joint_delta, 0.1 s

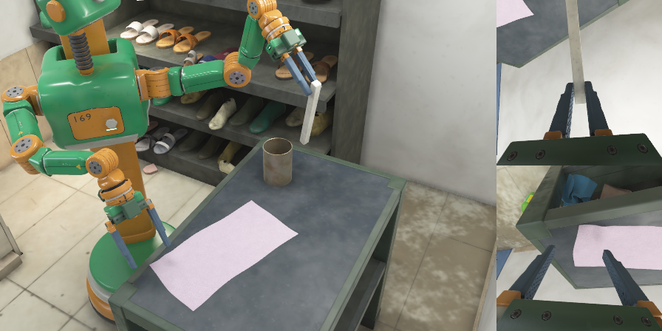R joints 83 -6 -75 57 60 -73 34, 501 87 59, 43 26 -87, -47 88 4, 80. L joints 104 73 -27 73 51 -111 -11, 358 518 328, 70 32 -64, -32 94 12, 17. Torso joints 547. Camera 1278 155 877, -77 17 -62, 25 97 -4

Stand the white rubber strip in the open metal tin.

R500500500501499500501500 L447576553582568482613483
